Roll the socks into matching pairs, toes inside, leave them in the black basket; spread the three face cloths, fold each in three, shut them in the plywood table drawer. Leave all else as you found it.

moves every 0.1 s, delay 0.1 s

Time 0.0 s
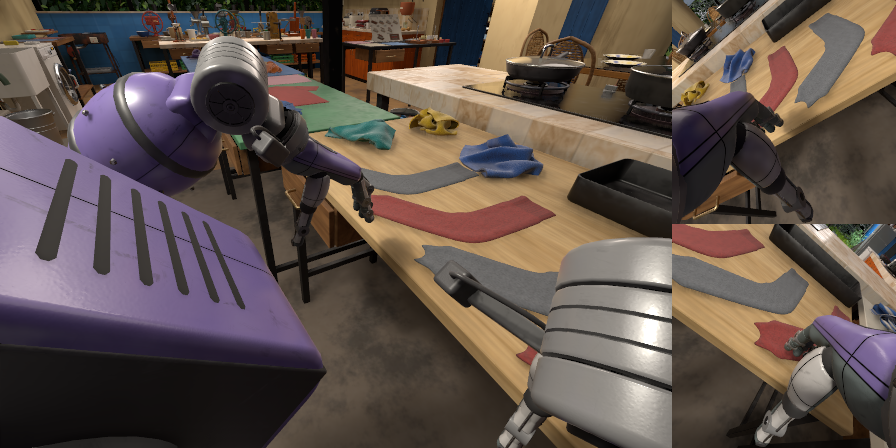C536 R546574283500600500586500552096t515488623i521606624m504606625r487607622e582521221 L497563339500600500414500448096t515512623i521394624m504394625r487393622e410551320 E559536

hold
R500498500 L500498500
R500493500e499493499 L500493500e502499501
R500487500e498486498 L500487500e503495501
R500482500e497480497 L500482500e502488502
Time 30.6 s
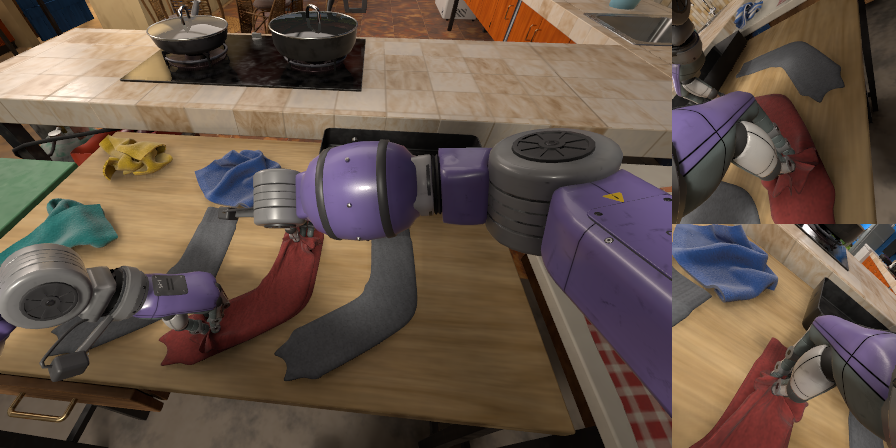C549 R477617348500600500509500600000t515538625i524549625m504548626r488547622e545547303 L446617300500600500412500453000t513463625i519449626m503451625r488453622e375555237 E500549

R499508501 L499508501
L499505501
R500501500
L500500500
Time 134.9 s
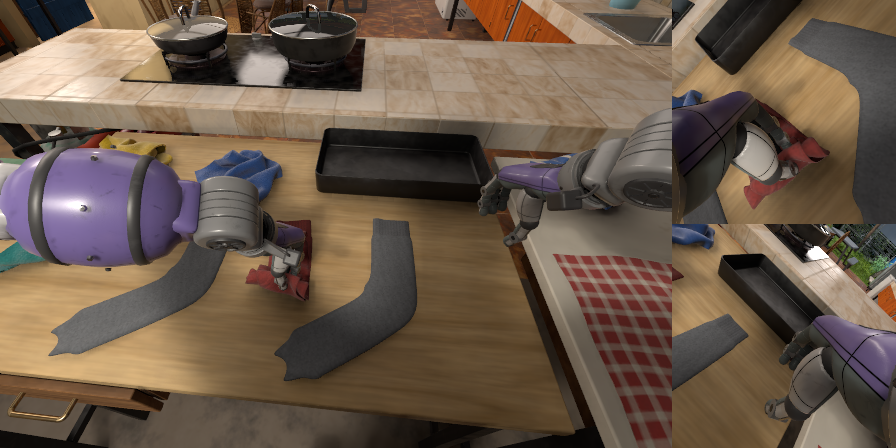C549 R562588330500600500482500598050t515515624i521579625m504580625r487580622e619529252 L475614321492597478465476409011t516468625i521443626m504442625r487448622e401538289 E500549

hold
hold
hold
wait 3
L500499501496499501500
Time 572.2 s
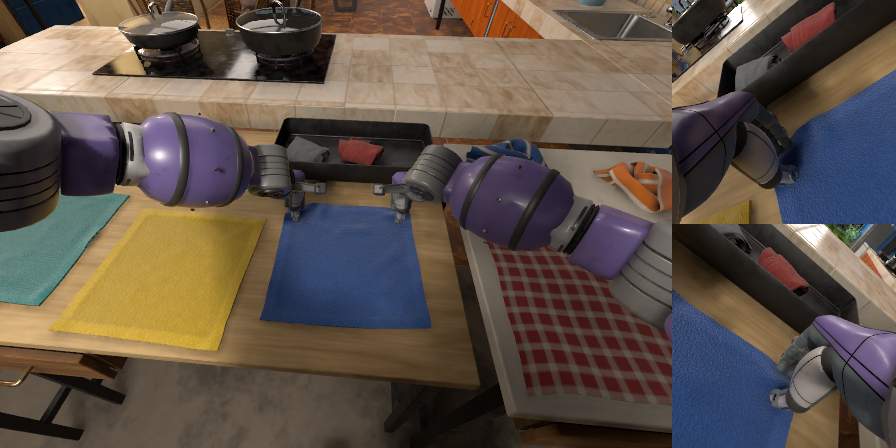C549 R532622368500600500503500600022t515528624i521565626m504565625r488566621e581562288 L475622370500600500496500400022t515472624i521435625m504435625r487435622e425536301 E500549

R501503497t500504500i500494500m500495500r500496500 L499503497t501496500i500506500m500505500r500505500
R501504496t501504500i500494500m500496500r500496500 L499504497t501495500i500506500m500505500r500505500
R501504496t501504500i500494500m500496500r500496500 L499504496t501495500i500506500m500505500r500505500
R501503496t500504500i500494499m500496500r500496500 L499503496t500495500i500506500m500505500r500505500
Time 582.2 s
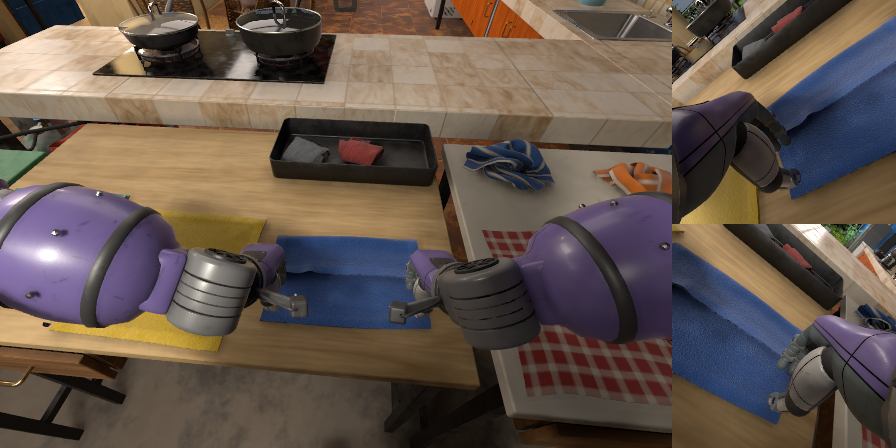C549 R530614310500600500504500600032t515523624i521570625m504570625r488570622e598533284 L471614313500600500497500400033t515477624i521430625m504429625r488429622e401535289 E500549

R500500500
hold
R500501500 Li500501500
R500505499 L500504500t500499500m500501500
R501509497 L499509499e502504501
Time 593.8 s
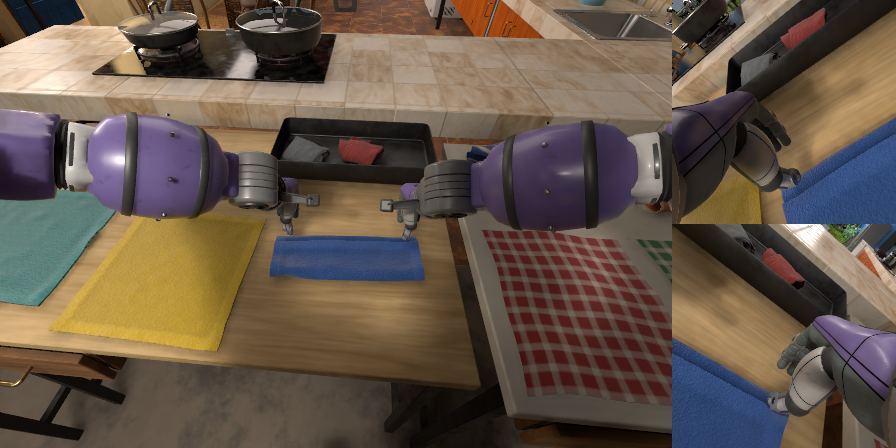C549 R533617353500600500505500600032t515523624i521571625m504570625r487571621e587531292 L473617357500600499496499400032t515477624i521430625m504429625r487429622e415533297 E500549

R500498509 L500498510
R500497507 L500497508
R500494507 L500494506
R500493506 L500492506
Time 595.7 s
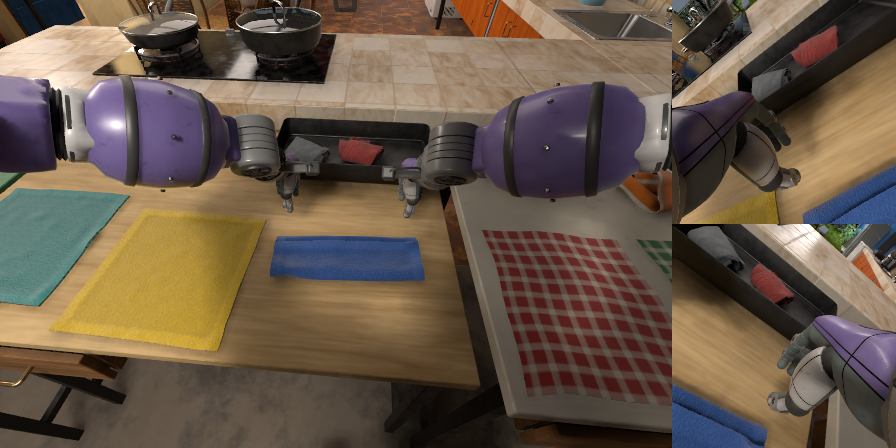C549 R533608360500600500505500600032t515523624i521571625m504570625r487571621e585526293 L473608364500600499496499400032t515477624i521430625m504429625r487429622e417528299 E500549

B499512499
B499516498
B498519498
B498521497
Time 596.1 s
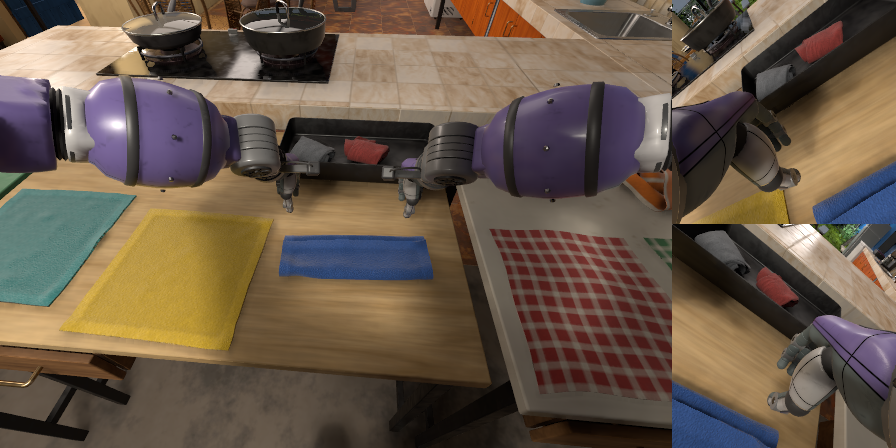C549 R533608360500600500505500600032t515523624i521571625m504570625r487571621e586526293 L473608364500600499496499400032t515477624i521430625m504429625r487429622e418528298 E500549

B498524497
B498527497
B498529497
B498531496
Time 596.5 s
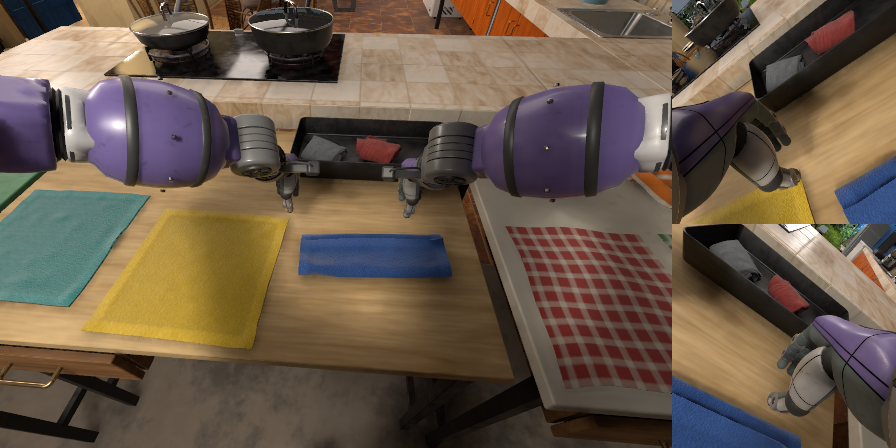C549 R533608360500600500505500600032t515523624i521571625m504570625r487571621e585526293 L473608364500600499496499400032t515477624i521430625m504429625r487429622e417528299 E500549

B497533496
B497535496
B497537495
B497538495
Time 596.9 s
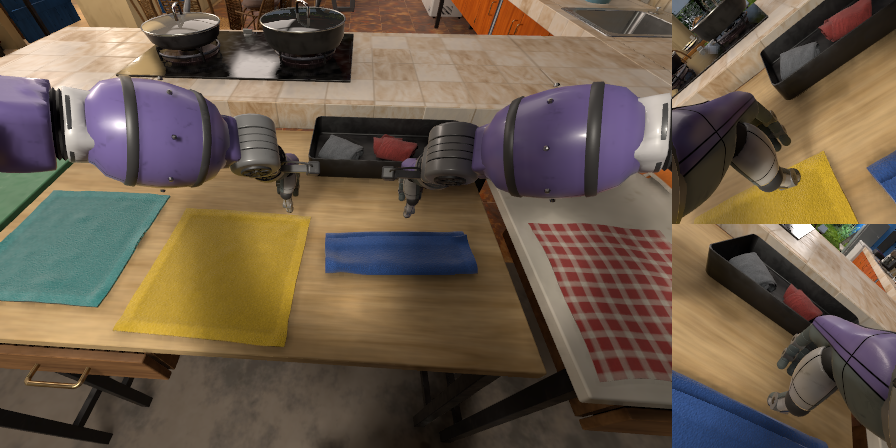C549 R533608360500600500505500600032t515523624i521571625m504570625r487571621e587526294 L473608364500600499496499400032t515477624i521430625m504429625r487429622e419528299 E500549

B497538495
B497538496
B497538496
B496539495
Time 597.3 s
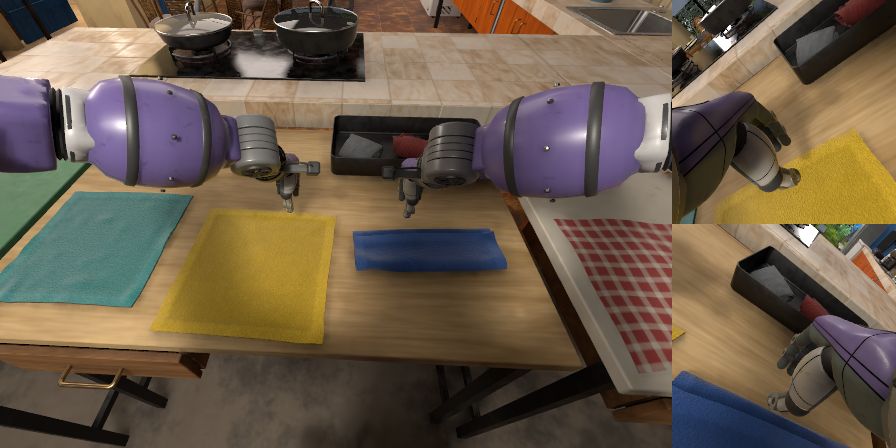C549 R533608360500600500505500600032t515523624i521571625m504570625r487571621e587526294 L473608364500600499496499400032t515477624i521430625m504429625r487429622e419528299 E500549

B496538495
B497538495
B497536496
B497536496
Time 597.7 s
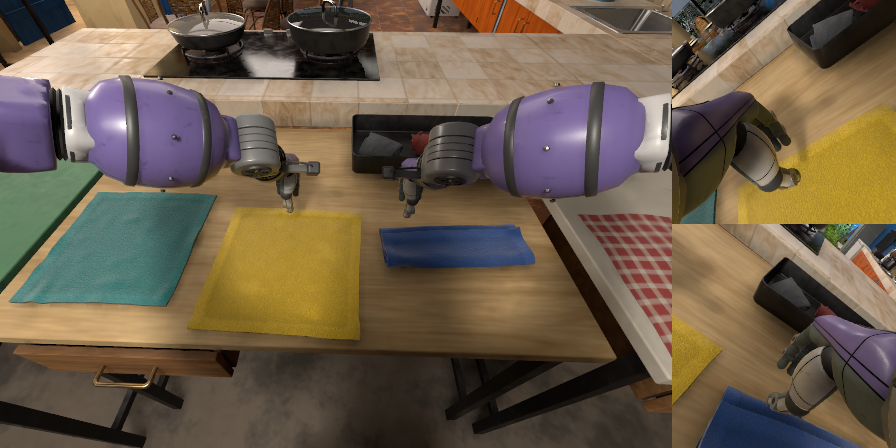C549 R533608360500600500505500600032t515523624i521571625m504570625r487571621e587526294 L473608364500600499496499400032t515477624i521430625m504429625r487429622e419528299 E500549

B497534496
B498531496
B498529496
B498527497
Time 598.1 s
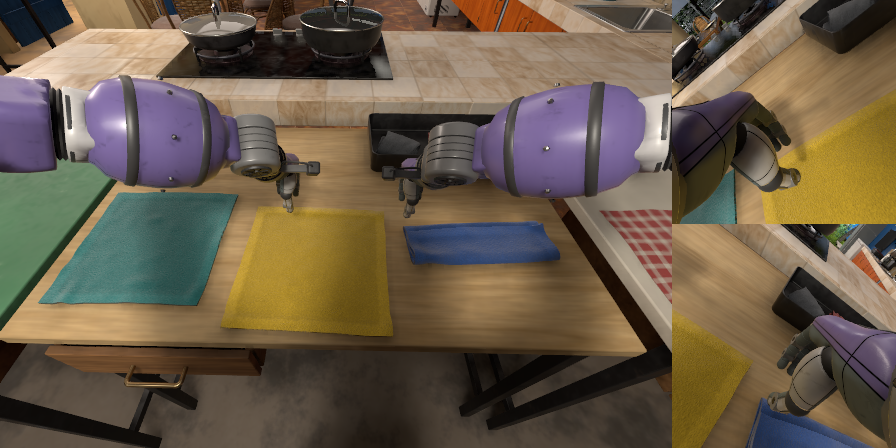C549 R533608360500600500505500600032t515523624i521571625m504570625r487571621e587526294 L473608364500600499496499400032t515477624i521430625m504429625r487429622e419528299 E500549

B498524497
B498522497
B498519498
B499515498
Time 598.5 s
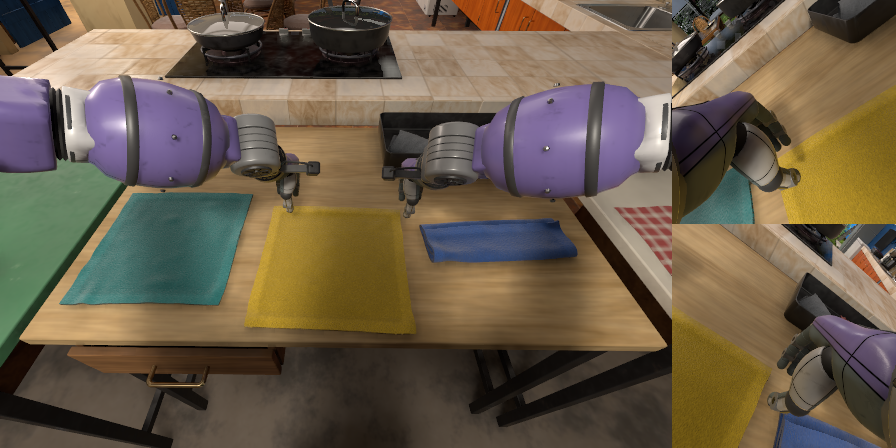C549 R533608360500600500505500600032t515523624i521571625m504570625r487571621e587526293 L473608364500600499496499400032t515477624i521430625m504429625r487429622e418528299 E500549

B499512499
B499509499
B499506499
hold
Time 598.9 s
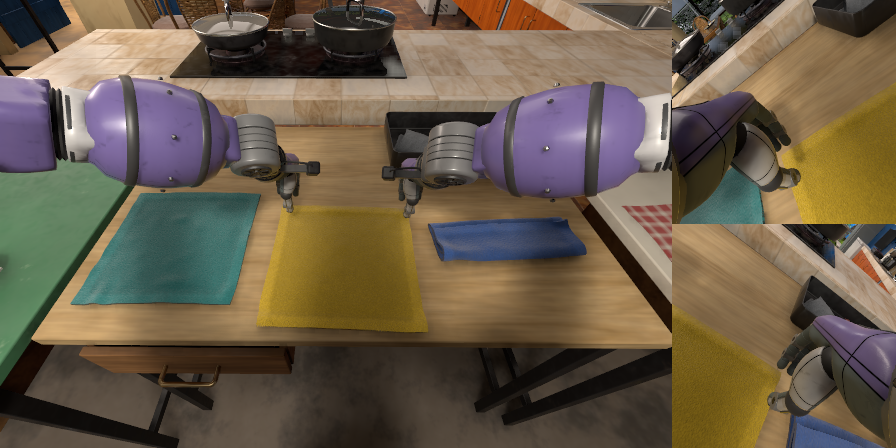C549 R533608360500600500505500600032t515523624i521571625m504570625r487571621e586526293 L473608364500600499496499400032t515477624i521430625m504429625r487429622e417528299 E500549

hold
hold
R499503504t500502500i500499500 L500503503
R498507507t500506499i500496499m500499500 L498507505
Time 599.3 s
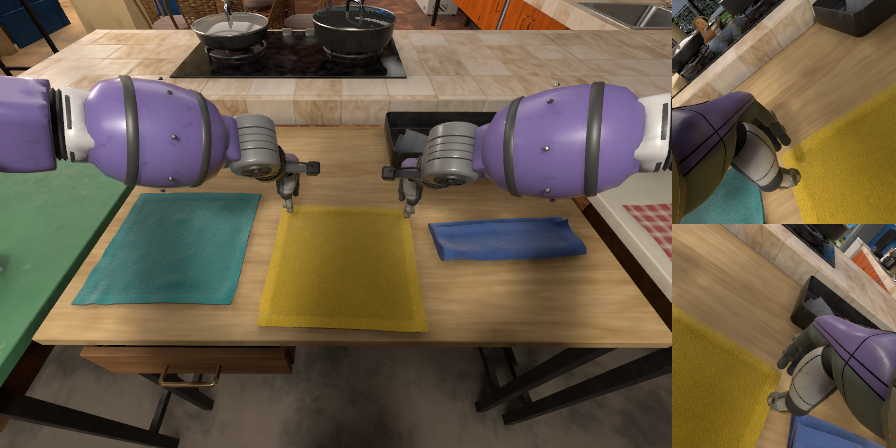C549 R533608361500600500505500600032t515523624i521571625m504570625r487571621e585526293 L473608364500600499496499400032t515477624i521430625m504429625r487429622e417528299 E500549

R497510509t500500501i500499500m500500501 L498511506
R498512510500499500500t500498500 L498512507
R498514509 L499514507501499500500
R499515508i500501500 L500515506
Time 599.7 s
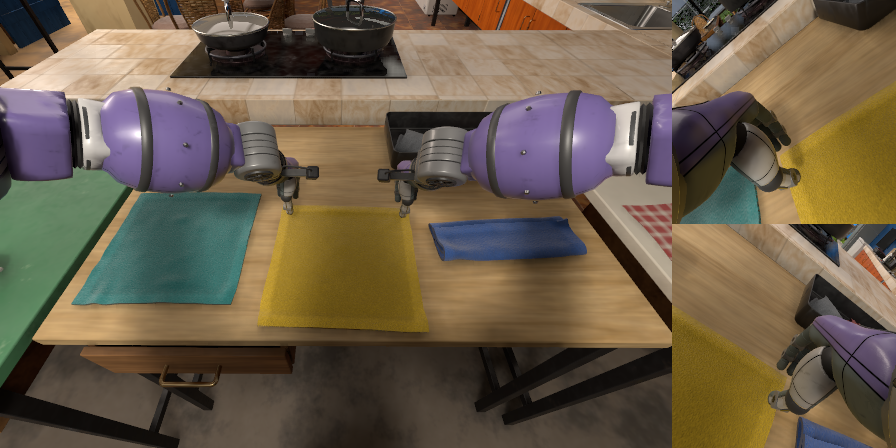C549 R532613365500600499504501600030t515524624i521569625m504570626r487571621e582529295 L472613367500600499496499400032t515477624i521430625m504429625r487429622e419531299 E500549

R499515506m500500499 L500515504
R500514504 L499514503
R500513502 L500513502
R500511501 L500510502
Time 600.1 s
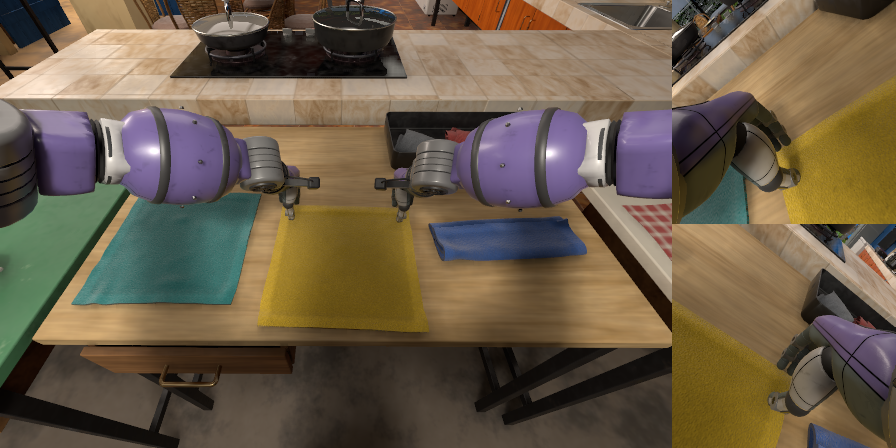C549 R532619367500600500504501600032t515524624i521570625m504570625r487571621e579533297 L472619369500600500496500400032t515477624i521430625m504429625r487429622e421536300 E500549

L500507501
L500502500
Rr500499500
R500500500t500506499i500497499m500499500r500494500
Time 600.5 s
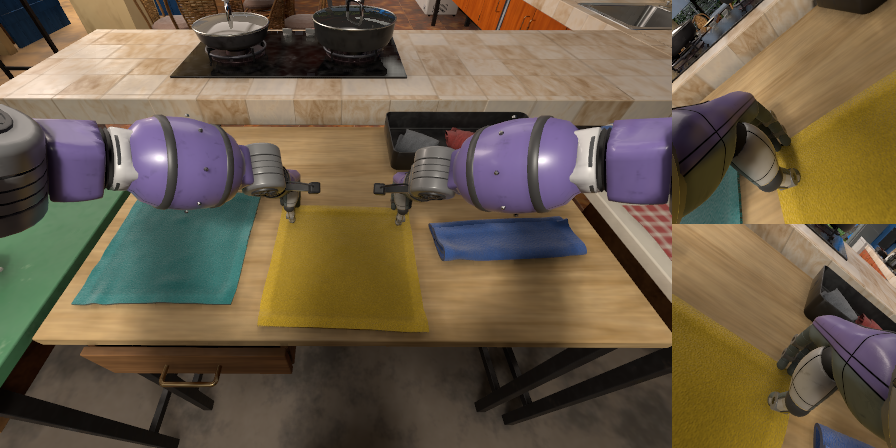C549 R532621367500600500504500600032t515524624i521570625m504570625r487571621e578535297 L472621369500600500496500400032t515477624i521430625m504429625r487429622e422538300 E500549

Rt501512498i500494499m500497500
R500502500t501513497i500493499m500496499 L500501500
R500503500t500495501i500503501m500501500r500504500 L500502500
R500503500t499490502 L500503500
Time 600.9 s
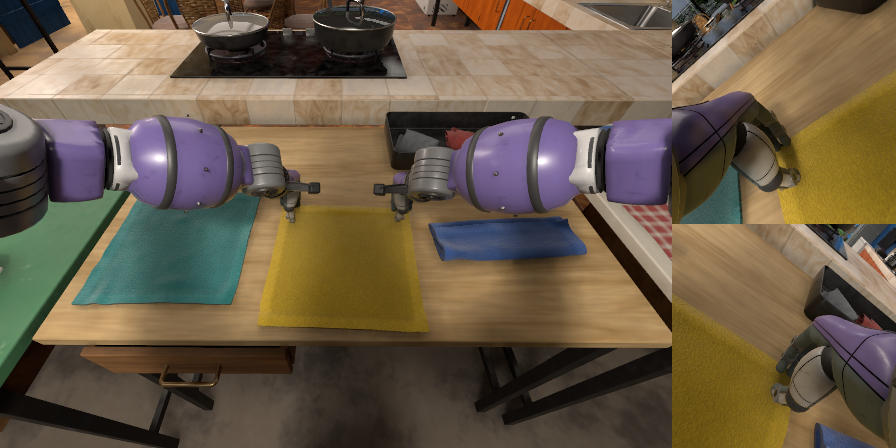C549 R532622367500600500504500600016t516535622i521564624m504567624r487565621e578536297 L472622369500600500496500400032t515477624i521430625m504429625r487429622e422538300 E500549

R500503500 L500503500
R500503500t499494501m500502501 L500504500m500501500
Ri500504501
R500503500t500495501 Lt500499500
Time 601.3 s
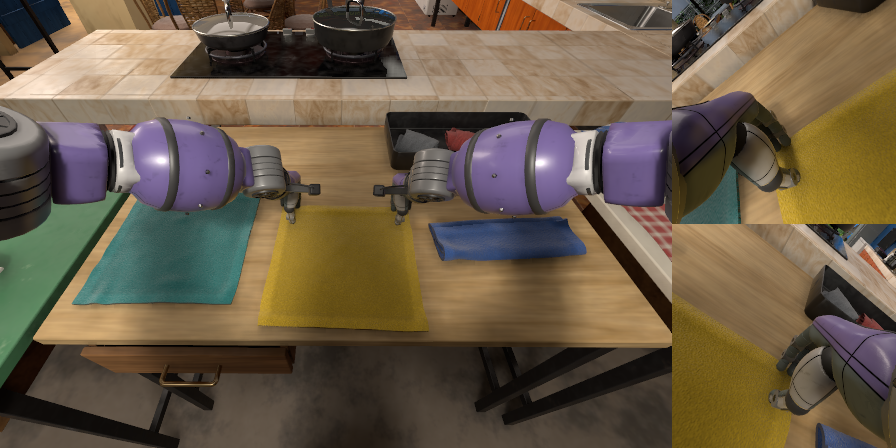C549 R532622368500600500504500600028t515525624i521568625m504569625r487570621e578536297 L473622370500600500496500400032t515477624i521430625m504430625r487429622e422538300 E500549

Rt500495501i500505501 Lm499500500
Rt500494501m500502501
R500504499
Ri500505500
Rt500494501i500506500m500503501 Lt501499500i501499500
Rt500499501i500500501m500499501r500498500 Lt501497500i501503500m500502500r500504500
R501503498t500503501i500498501m500496501r500496500 L500503499t500495500i500505500m500505500r500506500
R500504497t500504500i500496500m500495500r500496500 L500503497r500506500
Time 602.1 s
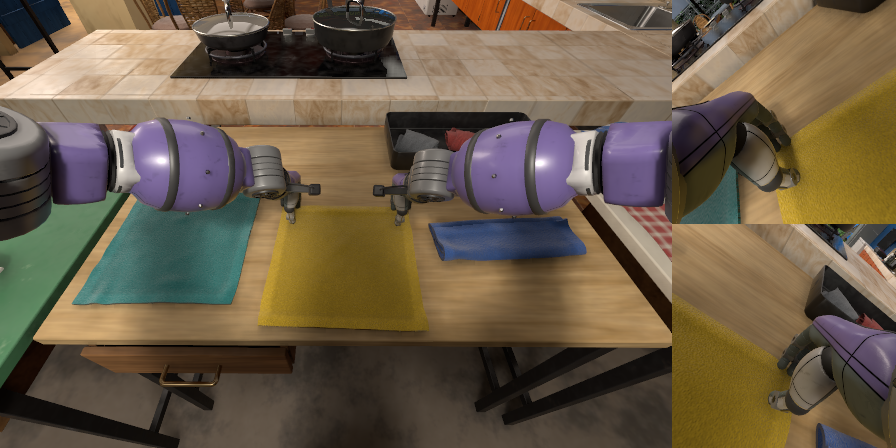C549 R532622367500600500504500600029t515525624i521570625m504569625r487570621e578536297 L473622370500600500496500400031t515477624i521431625m504430625r487430622e422538300 E500549

R500504496t500505500i500493500m500494500r500496500 L499503496t500495500i500505500m500505500r500506499
R500504496t500506500m500494500r500496500 L499503497t500495500i500505500m500505500r500506499
R501504496i500494500m500495500r500496500 L499503497t500496500i500505500r500506500
R501504496t500505500i500493500m500494500r500496500 L499504497t500495500i500505500m500505500r500505500
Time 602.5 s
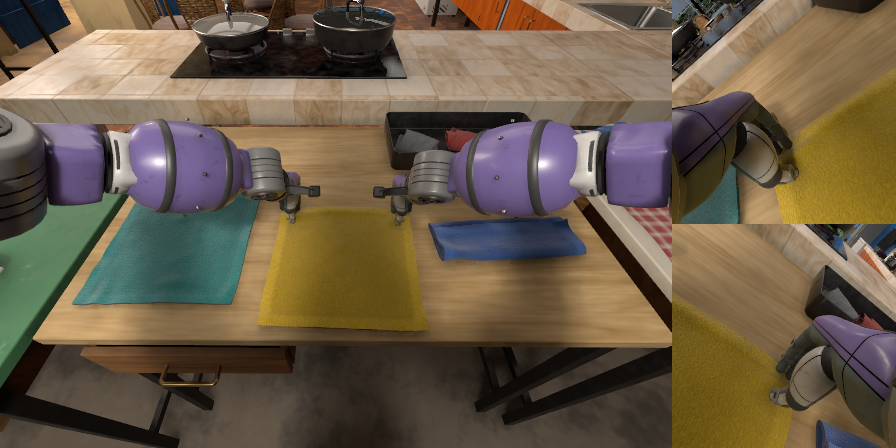C549 R532622366500600500504500600018t515530625i521564626m504563626r487565621e579536297 L473622369500600500496500400020t515471624i521437626m504437625r487438621e421538300 E500549

R500503496t500506500i500493500m500494500r500496500 L499504496t500495500i500506500m500505500r500505500
R500503496t500506500i500493500m500495500r500496500 L499503496t500495500i500506500r500505500
R500504497t500506499i500492499m500494499r500496500 L499503496t500495500i500506500m500505500r500505500
R501504497t500506500i500492499m500494500r500496500 L499504497t500495500i500506500r500505500
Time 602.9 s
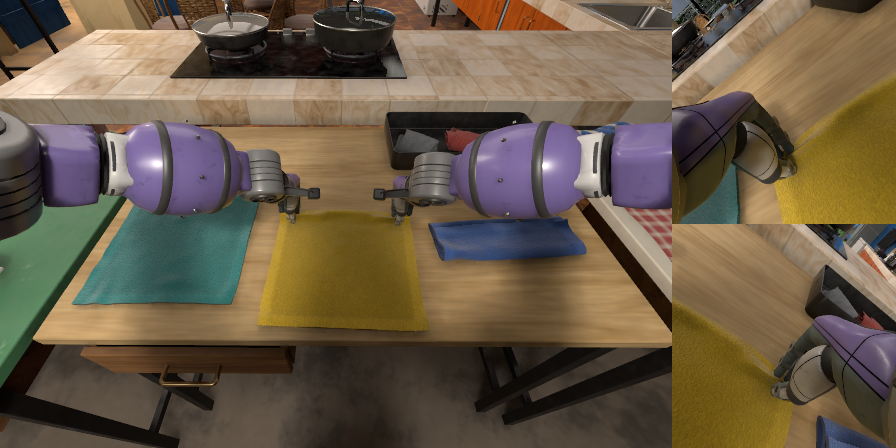C549 R532622365500600500504500600005t515536625i521557626m504556626r487559621e580536296 L472622367500600500496500400008t515466625i521443626m504442625r487445622e420538300 E500549

R501504496t500506499i500492498r500496500 L499504497t500495500i500507499m500505500r500505500
R500504496t500501499i500497498m500494499r500495500 L499504496t500494499i500508498m500505500r500505500
R500504497t500508497i499493497m500497498r500493500 Lt500492499i500503499m500505500r500504500
Rt501517495i499488496m501495497r500493500 Lt500497499m500506500
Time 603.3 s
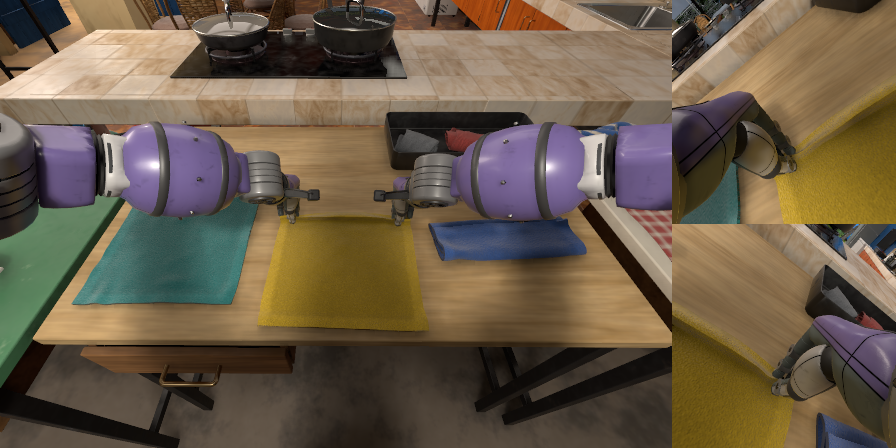C549 R532622364500600500504500600001t515537625i521554627m504552626r487554621e580536296 L472622366500600501496501400002t515463625i521447626m504447626r487451622e420538299 E500549

R501503498t502524491i499484494m501494496 Lt500493498i499506498m501503499
Rt503526490i498483493m501493496 Lt501484495i499512496m501505497
Ri497483493 L500504499t502476491i498515494m501506496
Lt502473489i498517493m501507496
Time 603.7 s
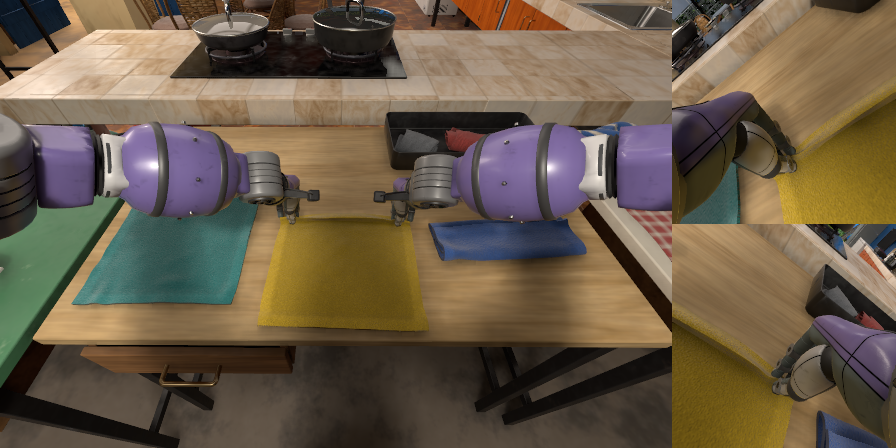C549 R532622363500600500504500600000t515539625i522554626m504552626r487548621e581536296 L472622366500600501496501400001t515463625i521447626m504448626r487453622e419538299 E500549

hold
hold
hold
R501500500501500499500 L498500499501500501500
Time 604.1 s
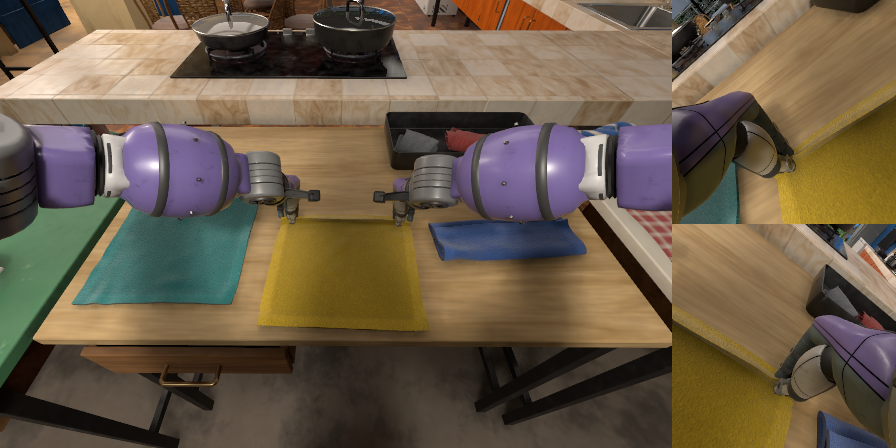C549 R532622363500600500504500600000t513539625i518554626m504552626r487547621e581536296 L473622366500600500496500400000t514463625i518447626m505449626r487453622e420538299 E500549

R501497499 L498497498
R501494498502501499500 L499494498502500501500
R501492498502502499500 L500492498503500500500
R500492498502501499500 L499492498504500500500
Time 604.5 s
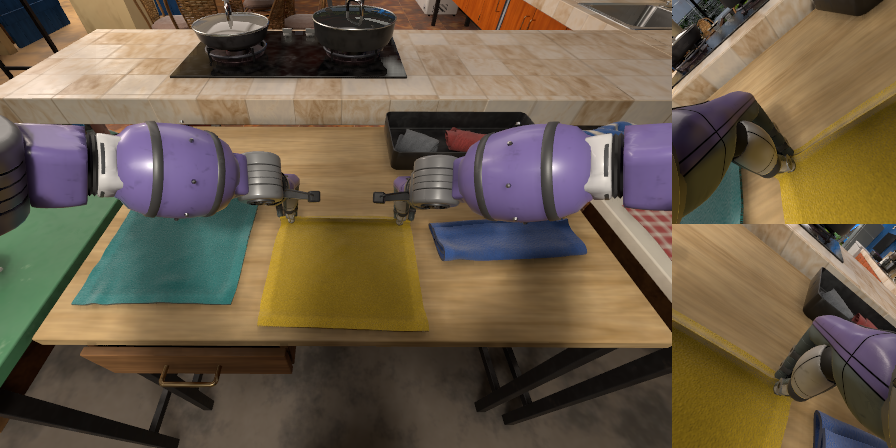C549 R532620362501600503505497600000t513539625i518554626m504552626r487547621e582535295 L472620365500600504496504400000t514462625i518447626m505448626r487453622e418537298 E500549

R500493498502501499500 L499493497504500500500
R500494497503501499500 L500494496504500500500
R500494496503501498500 L500494496503500500500
R500494496502502499500 L499495496504500500500
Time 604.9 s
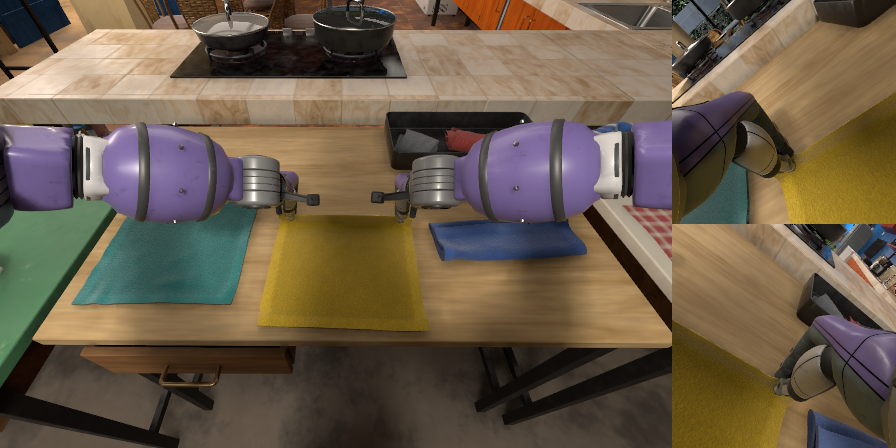C549 R532617362503600506506494600000t513539625i518554626m504553626r487547621e583534295 L472617364500600509496509400000t514462625i518447626m505448626r487453622e416537297 E500549

R500495496502502499500 L499495496504500500500
R500495495503501499500 L499496494504500500500
R500496494503501498500 L499496494505500500500
R500497494503502498500 L499497494505500500500
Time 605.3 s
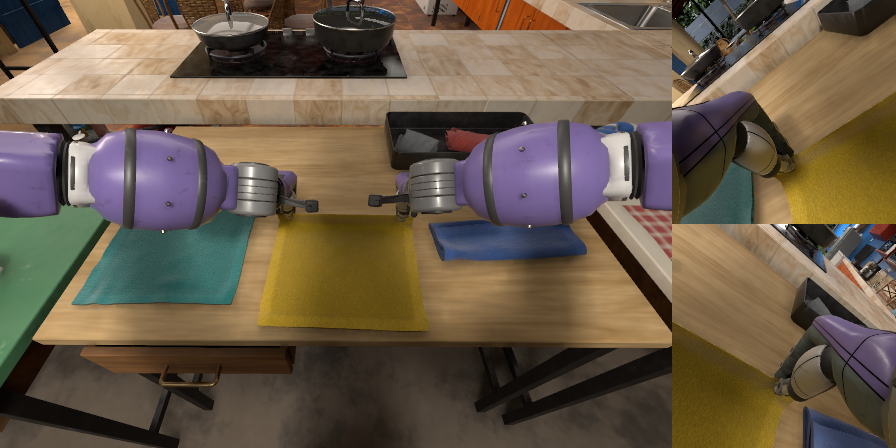C549 R532614359505599511509489599000t513539625i518554626m504553626r487547621e584533294 L472614362500599516496516401000t514462625i518447626m505448626r487453622e412537296 E500549

R499497494503502499500 L499497493504500500500e496499498
R500497493503501499500 L499498493504500500500
R500498492503501498500 L500498493505500500500
R500498492503502498500 L500498492505500500500
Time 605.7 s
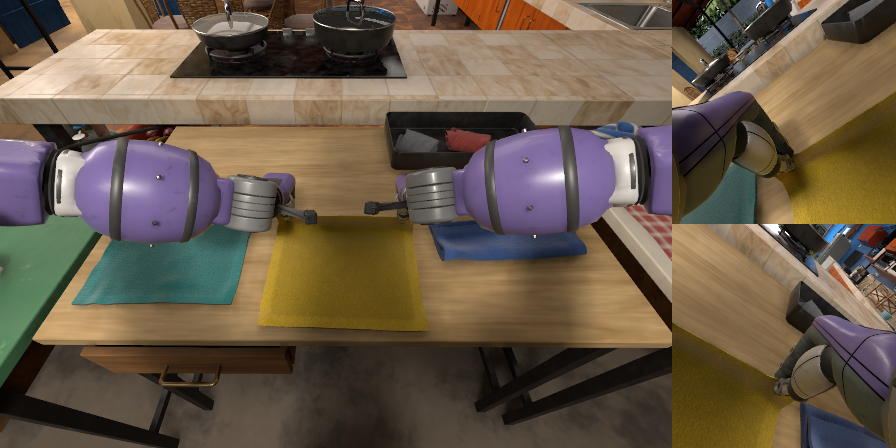C549 R531613357507599515510484598000t513539625i518555626m504553626r487547621e584533294 L472613359500597522496522403000t514462625i518447626m505448626r487453622e410537295 E500549

R499498492503502498500 L499498492505500500500
R499499492503501498500 L499498491505500500500
R500499491503501498500 L499499490505500500500
R500500490503502499500 L499500490505500500500
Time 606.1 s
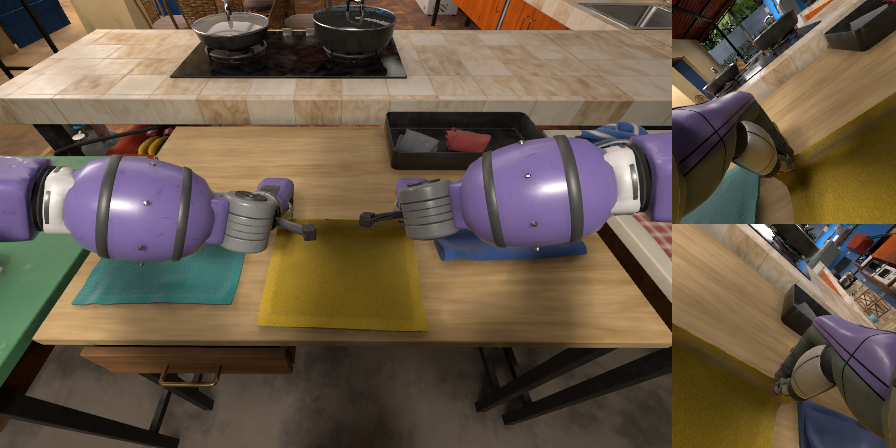C549 R531612354510598519512479597000t513539625i518555626m504553626r487547621e585534294 L472612356500595530496530405000t514462625i518447626m505448626r487453622e408539293 E500549

R500501489503502499500 L499500490505500500500
R500502489502501498500 L499501489504500500500
R500502488502501498500 L499503487504500500500e497504497
R499504487502501499500 L499505486503500500500
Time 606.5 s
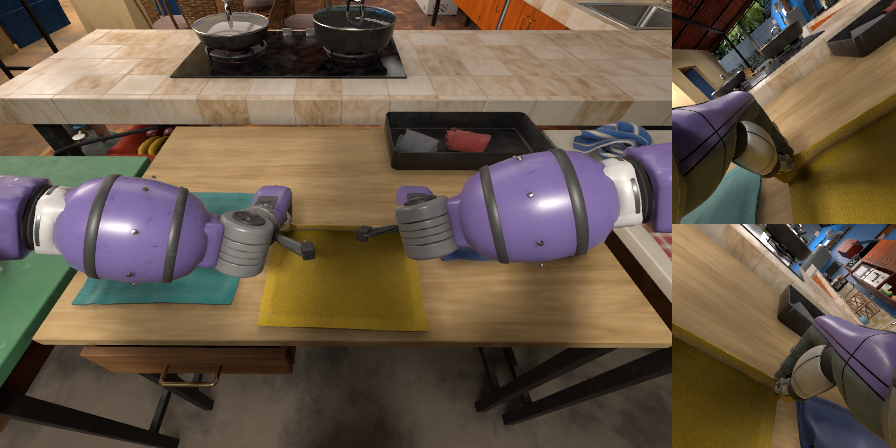C549 R531612349512597523514475596000t513539625i518555626m504553626r487547621e585535293 L472612351500593537496537407000t514462625i518447626m505448626r487453622e406542291 E500549

R499505487502501499500 L499505487503500500500
R499506488502501499500 L499506488503500500500
R500506490 L499506489502500499500
R500506491501500499500e498502501 L499506491502500500500
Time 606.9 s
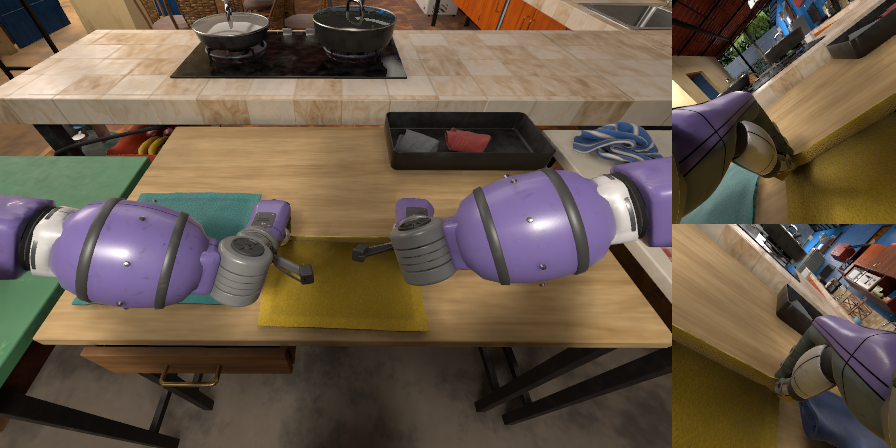C549 R531615343514596526515472595000t513539625i518555626m504553626r487547621e585538293 L471615345501591541497541409000t514462625i518447626m505448626r487453622e404546289 E500549

R500506492e497500502 L500506492
R500507492e496498503 L500507493
R500507493e494496504 L499507493
R500506495e492495505 L499506494501500500500
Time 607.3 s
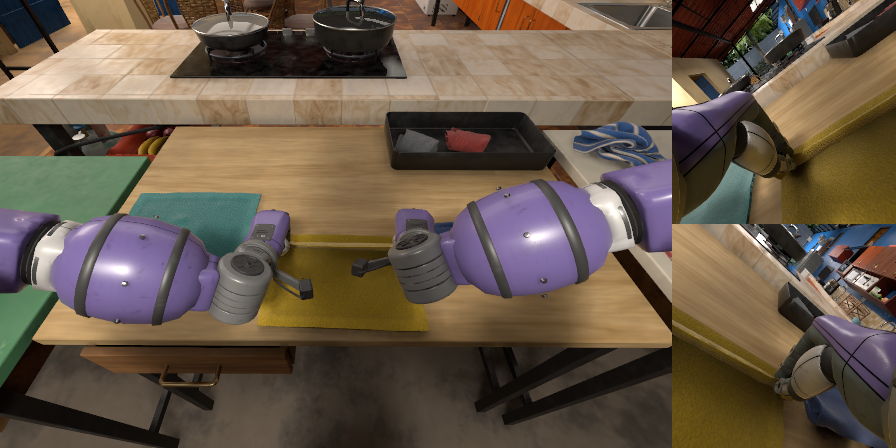C549 R531617340514595527514471595000t513539625i518555626m504553626r487547621e583538294 L471617342501591542496542409000t514462625i518447626m505448626r487453622e404548289 E500549

R500505496500501499500e492495505 L499506496
R500503497e495498503 L500504498
Re498499501
R501501500500500500500
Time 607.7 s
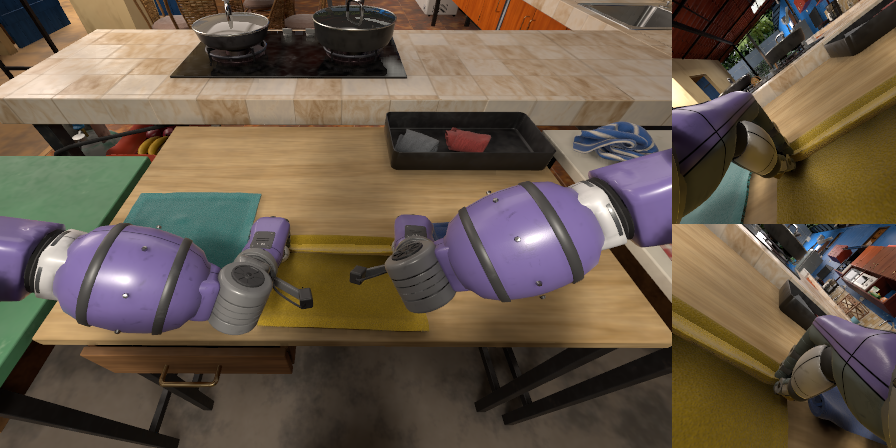C549 R530619338515595527515471594000t513539625i518555626m504553626r487547621e581536296 L471619341501590543496543410000t514462625i518447626m505448626r487453622e404550288 E500549

hold
Rt505524490 L499500500499500500500t504475490i501517493
R501500499498499502500t504515494i502490496m500498498r500505501 L499500500496500500500t503484494i502510497m500501498r500494501
R501500498496498503500t503498498i502507500m500509499r500512501 L499500499493500499500t502501498i503493500m499490499r499482502
R501500498494498503500t502486500i502516500m500517500r499521500 L500500498491500500500t502513499i503485499m499487499r500482500e498489502
